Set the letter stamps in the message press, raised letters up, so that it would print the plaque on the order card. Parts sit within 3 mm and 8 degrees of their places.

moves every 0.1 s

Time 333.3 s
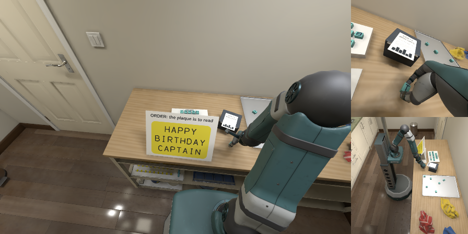C550 R580676350475597500566517574010t515528624i516563625m507544572e563540294

R489463516499495500500m500500497
R480458528497490500500m500500497
R469454540496486500500i501490497m500500497
R459453546496483500500
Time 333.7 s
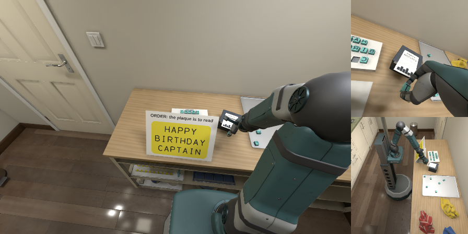C550 R573659360476597494556519581010t515529624i515563625m507544568e555535285

R452463546495482500500m500500497
R447476543495482500500
R443493540496483500500m500500497
R440507536496483499500
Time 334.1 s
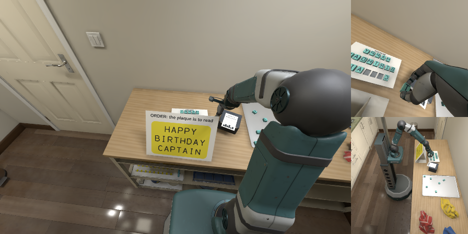C550 R554648377480596481534525591010t515528624i515563625m507544565e550537290

R438524530496483499500
R437537525496483499500m500501498
R442544519497485499500
R452543513498488499500
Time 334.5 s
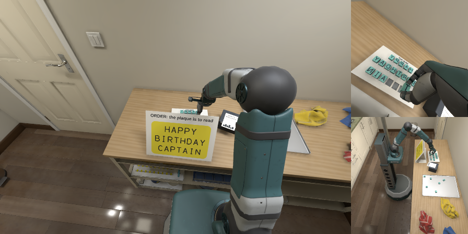C550 R531661387487595471513530594010t515528624i515563625m507545563e542546306

R469533506500493500500
R484521502500497500500
R494512500
R498508500
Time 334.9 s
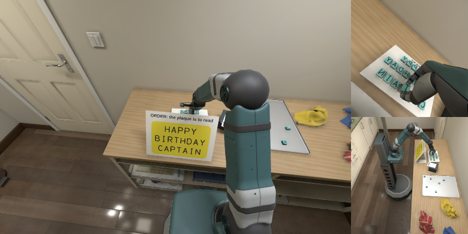C550 R522671389490595469506531595010t515528624i515563625m507545562e538552314

R499504500
hold
hold
hold
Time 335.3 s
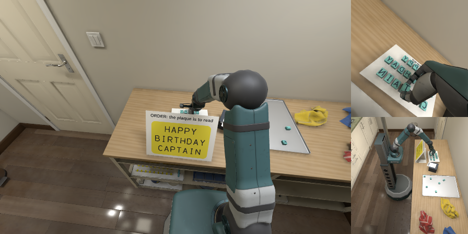C550 R522672389490595470506531595010t515528624i515563625m507545562e538552314

R500502500504499500500
R501504499507498500500
R501507498505498500500
R501508499
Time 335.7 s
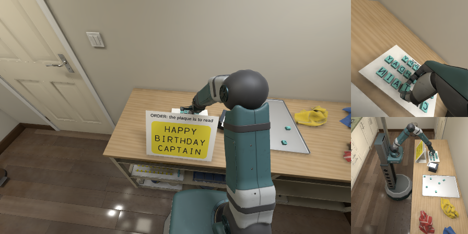C550 R522674389490596475504525597010t515528624i515563625m507545562e538552314

R500508500
R500505500
R499503501
R498501502
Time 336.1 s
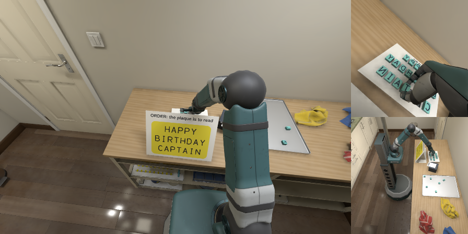C550 R522676389490596475504525597010t515528624i515563625m507545562e538553315

hold
R499501500501500500500
R499501500502500500500
R499501500502500500500
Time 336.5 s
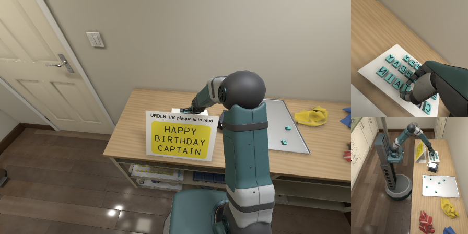C550 R522676389490597477504524597011t515528624i515563625m507545562e538553315

R500501500t500510497
R500501499501500500500
R500502499501500500500
R499502499501500500500t500508498i501493498
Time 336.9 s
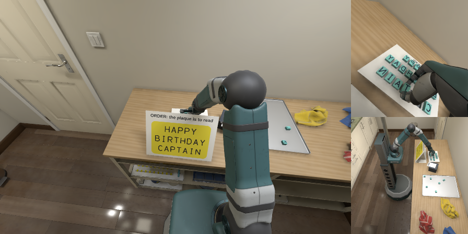C550 R522676389490597479504522597011t515528624i515563625m507545562e538553315

Rt500503500i500498500
Rt500499500i500501500
Rt500497500i500503500
Rt500497500i500504500
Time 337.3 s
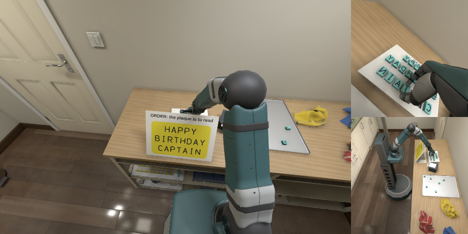C550 R522676389490597479504522598014t515525624i515563625m507545562e538553314

Ri500504500
Ri500504501
R500501500i500505501
hold
Ri499505501
Ri499506501
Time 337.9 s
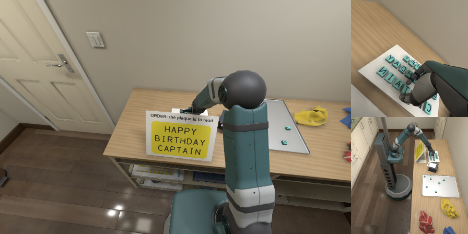C550 R522676389490597479504522598016t515524624i516565625m507545562e538553315

hold
Ri499506501
Ri499506501
Ri499506501
R501501500
R501497500i499506501
R501491499i499506501
R502483499500501500500
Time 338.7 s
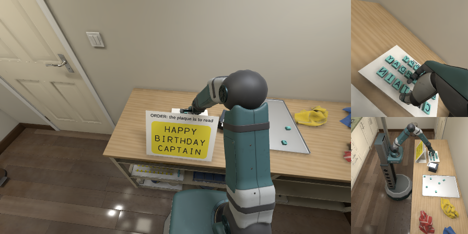C550 R522674389490597479504522598019t515524624i515571626m507545562e538552313

R506476499500503501500t500501500i500499500m500499503
R520472498501508502500i501497500m500498507
R536468496502515503500m499499508
R554464491503522505500m499499507
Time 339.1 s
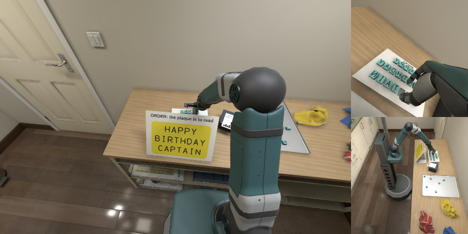C550 R529663388485597482515520597017t515524624i515570626m507543568e542545306

R565463487503527507500m500500502
R570468484504530507500m500500502
R572475482504531507500m500500502
R572484478505531507500
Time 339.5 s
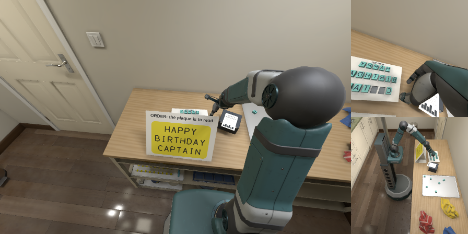C550 R555650383470595497550518584017t515524624i515570626m506543572e551537292

R571491475505530507500m500500502
R570500471506530506500m500501502
R569508469506530506500
R567518466507531506500
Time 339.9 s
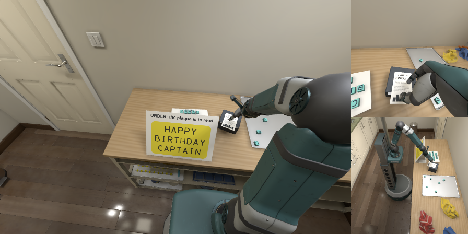C550 R582649373464591520580519557017t515524624i515569626m506543574e557535284

R565526463507531506500
R565535460508531505500
R561541459508529504500
R552540463507525503500
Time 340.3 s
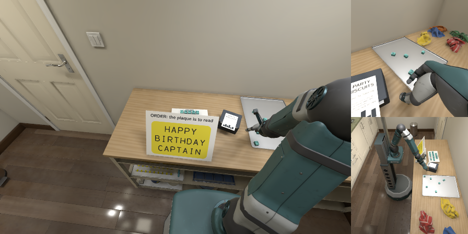C550 R606661359470585544595522521017t515524624i515569626m506544574e567538287

R540536469505520503500
R525527479503512501500
R512519489501505500500
R505512496
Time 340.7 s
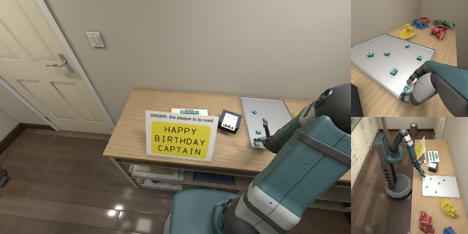C550 R617673351477581553597525504017t515524624i515569626m506544574e577544292

R503508498
hold
hold
hold
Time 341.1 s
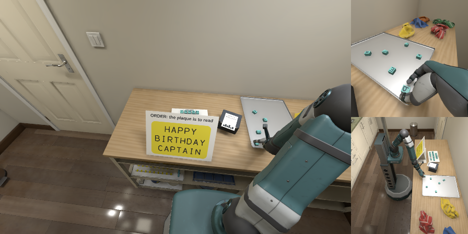C550 R618675351477582553597524504017t515524624i515569626m506544574e579545293

R501503501501501500500
R501507502
R501511501
R500512500t500505500i500493500
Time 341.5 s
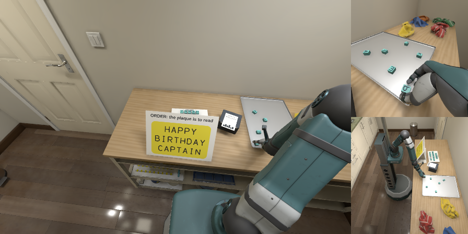C550 R618678351478581554597524504017t515525624i515569626m506544574e580547295

R500510500
R500506500t500505500i500492499
R500503500t500505500
Rt500501499
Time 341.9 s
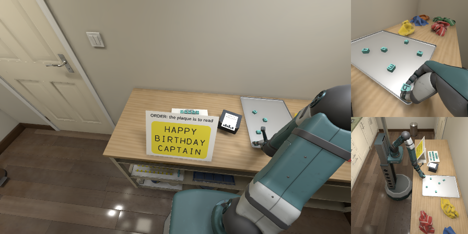C550 R618680352478581554597524504009t515529625i515562626m506544574e582549297

Rt501505499i501494499m500500499
R500499500t501509497i502490497m500500497
R500495500t501511497i502489497
R500489500i501490497m500500497
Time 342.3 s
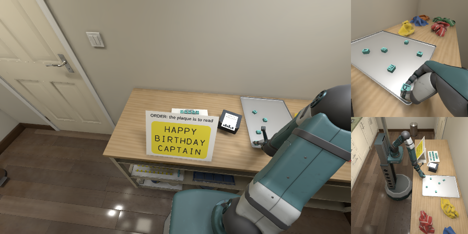C550 R618679352478581554597524504007t515530624i516561625m506544572e582549297

R498482499i501489497m500500497
R494478499501502502500m500500497
R478485498502506508500m500500497
R460496497503511514500
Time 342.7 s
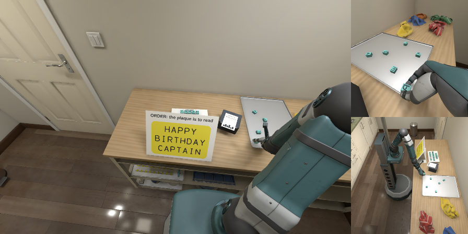C550 R612672351475578557595531499007t515530624i515561626m506544568e576543292

R441503496504515520500m500500497
R431506495503517523500
R438506496501515520500
R453507498500511515500m500500497
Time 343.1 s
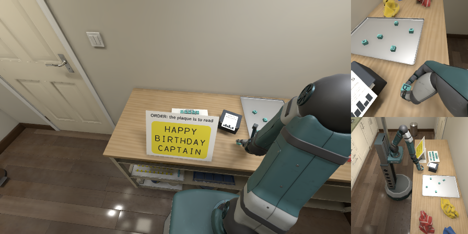C550 R588674349468568566580556480007t515530624i515561626m507544566e567540292

R472512500500505508500
R486516501500502504500
R495515501
R498510501t500507498i501492497m500501499
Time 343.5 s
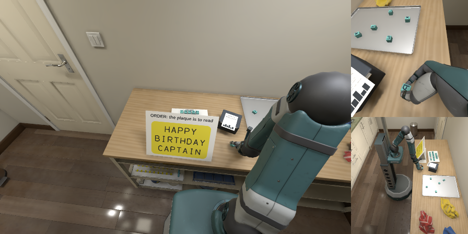C550 R583679349467566567576561477007t515530624i515561626m507544564e566543297

R499504500500499500500t500503499i500497499m500501500
R500501500t500499500i500501500m500500501
Rt500497500i500503500m500499501
Rt500495500i500505500
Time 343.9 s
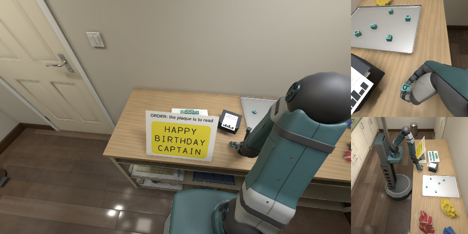C550 R583680349467567567577560478011t515528624i515563626m507544564e567544299

hold
Rt500499500
Rt500501500i499504500
hold
Ri499504501
Ri499504501
hold
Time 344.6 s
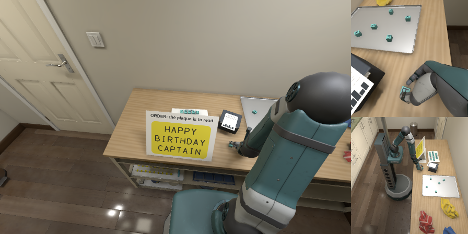C550 R583680349467567567577560478013t515526624i515565625m507544564e567544299

Ri499505501
R500500500t500497500i499511501m500500502
R500496500t500496500i499512500m500498504
R500491500i499513500m500499507
R500485500i500510500m500500506
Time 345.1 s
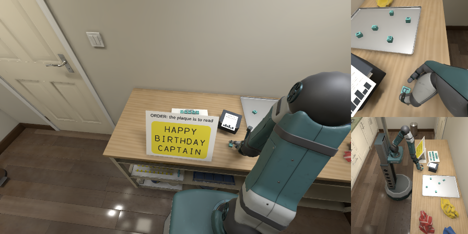C550 R583677349467567567577560478021t515523624i514576625m507543569e566542297

R500481500500499499500i500501500m499501506
R500485501498493497500i501495500
R500493502496486494500
R500498504494475488500i500495500m500500501
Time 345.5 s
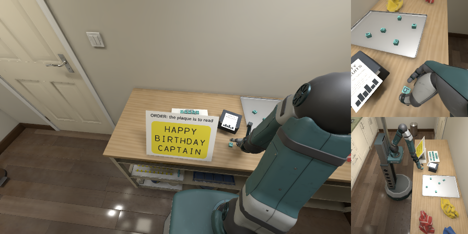C550 R583673349462571559583555487021t515522624i515573625m506543574e563539291

R499499505493465484500
R498499505491459481500
R498499505490456480500
R497499506490454480500
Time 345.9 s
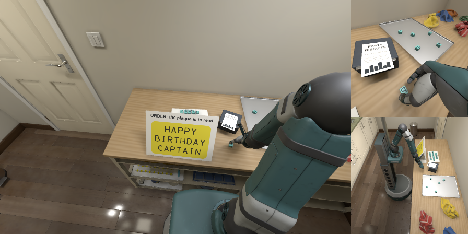C550 R582673350459588525588532534020t515522624i515572625m506543574e563539291

R495500506491453480500
R494500506491453480500
R493500505491453480500
R493501504492455481500
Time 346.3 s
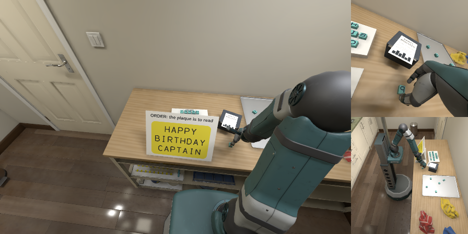C550 R581673350481598491555518582020t515522624i515571625m506543574e562539292

R493502503493460483500
R495503502495473488500
R496506501498485494500
R498512501499494497500
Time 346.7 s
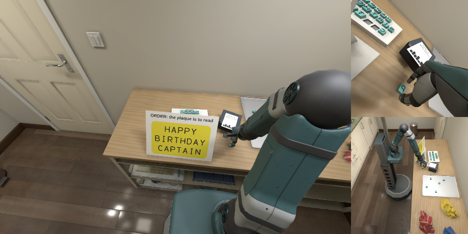C550 R580675351501598482527517595020t515522624i515571625m506543574e561540294

R499517500t500505500i500495500
R499515500500500500500t500509500
R499509500t500503500i500495500
Rt500503500i500494500
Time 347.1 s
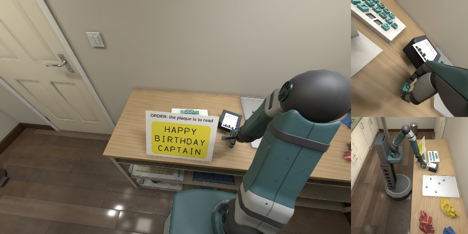C550 R580681351501598482526517595012t515528624i515567626m506543574e562543299

R500501500i500497500
Rt500504499i500496499
R500499500t500508498i501493498m500500497
R500495500t501510497i502491497
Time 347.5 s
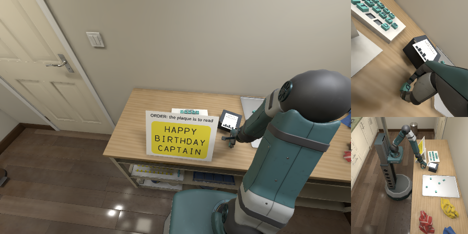C550 R580680351501598482526517595010t515529624i515565625m506543573e562543299

R500490500t501509498m500500497
R500481501t501509498i501490497m500500497
R498472504500499500500m500500497
R492464513499498501500m500500497
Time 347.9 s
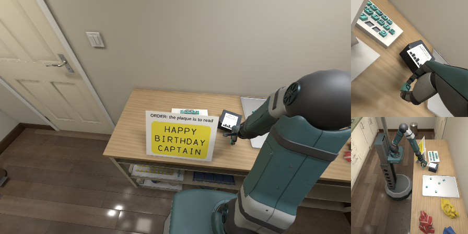C550 R579671352501598482525517595009t515529624i515564625m506543569e560539293

R485458525499497502500m500500497
R476454537498496503500
R467453544497495504500m500500497
R460461545497495504500
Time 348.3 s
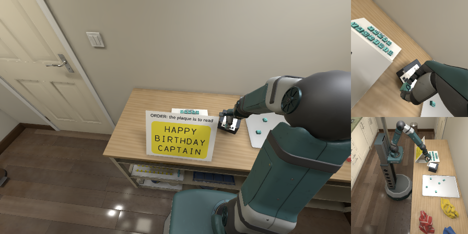C550 R569653367498598479518521596009t515529624i515564625m506543566e554535286

R456475542497495504500m500500497
R452493538497495504500
R448508534497495503500
R445525529497495503500m500501499
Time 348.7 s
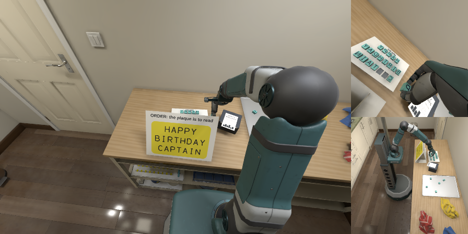C550 R549651382495596474510527596009t515529624i515564625m506543563e549539295

R444538525497495503500
R450544518497495502500
R459542512498496502500
R474531505
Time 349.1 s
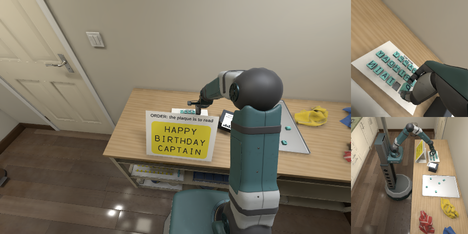C550 R531667388495595469503531595010t515529624i515564625m506544563e542549310

R488520501
R496511500
R499507500
hold
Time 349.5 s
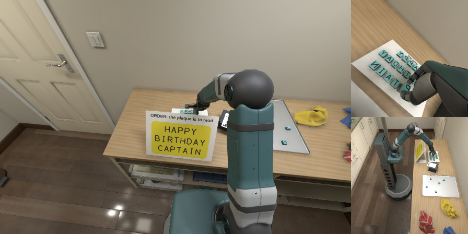C550 R529672389494595469503531595010t515529624i515564625m506544563e541552314

hold
hold
R499502498502500500500
R498504497504500501500
